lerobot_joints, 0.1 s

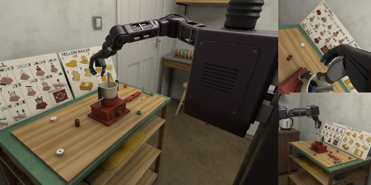R joints 101 26 -103 98 64 -59 61, 565 4 266, 4 -2 -100, 93 36 3, 26, tips 12 20 104, 20 58 105, 5 59 105, -8 33 56, -18 33 50. Torso joints 721. Base. Camera -35 441 523, 57 -70 -43, -76 -65 5
{"j1.pos": 100.8, "j2.pos": 25.7, "j3.pos": -103.0, "j4.pos": 97.6, "j5.pos": 63.8, "j6.pos": -59.1, "j7.pos": 60.5, "grip.pos": 32, "thumb_x.pos": 12.4, "thumb_y.pos": 20.2, "thumb_z.pos": 104.1, "index_x.pos": 19.9, "index_y.pos": 58.4, "index_z.pos": 105.1, "middle_x.pos": 4.9, "middle_y.pos": 58.5, "middle_z.pos": 105.1, "ring_x.pos": -8.5, "ring_y.pos": 33.4, "ring_z.pos": 55.7, "little_x.pos": -18.0, "little_y.pos": 32.8, "little_z.pos": 49.8, "t1.pos": 720.8, "forward.pos": 0.0, "left.pos": 0.0, "turn_left.pos": 0.0}

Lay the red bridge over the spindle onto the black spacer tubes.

{"j1.pos": 101.1, "j2.pos": 25.8, "j3.pos": -102.8, "j4.pos": 97.6, "j5.pos": 64.3, "j6.pos": -59.4, "j7.pos": 60.3, "grip.pos": 32, "thumb_x.pos": 12.2, "thumb_y.pos": 20.3, "thumb_z.pos": 104.1, "index_x.pos": 20.0, "index_y.pos": 58.9, "index_z.pos": 105.1, "middle_x.pos": 5.4, "middle_y.pos": 58.9, "middle_z.pos": 105.3, "ring_x.pos": -8.5, "ring_y.pos": 33.5, "ring_z.pos": 55.7, "little_x.pos": -17.7, "little_y.pos": 32.8, "little_z.pos": 49.5, "t1.pos": 720.8, "forward.pos": 0.0, "left.pos": -0.2, "turn_left.pos": 0.0}
